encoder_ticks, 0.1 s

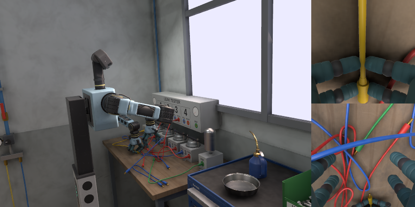R joints 73 27 -95 113 71 -85 -96, 354 -35 125, 0 -1 -100, -100 -7 0, 71, tips 18 -44 131, 19 43 131, -19 45 131, -19 -44 131. L joints 39 53 -84 117 45 -74 -101, 313 181 -9, 0 2 -100, 99 17 0, 2, tips 19 8 108, 19 -10 108, -19 -12 107, -19 12 107. Torso joints 825. Base. Camera -269 -1464 674, 42 89 -17, 90 -44 -7
2879,2352,963,3335,2855,1084,957,71,18,-44,131,19,43,131,-19,45,131,-19,-44,131,2488,2647,1088,3374,2560,1203,898,2,19,8,108,19,-10,108,-19,-12,107,-19,12,107,825,0,0,2048

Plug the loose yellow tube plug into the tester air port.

2879,2352,963,3336,2855,1084,958,72,18,-44,130,19,44,131,-19,45,131,-19,-45,130,2500,2661,1097,3405,2576,1182,902,0,19,-9,91,19,14,81,-19,11,83,-19,-11,82,825,0,0,2048
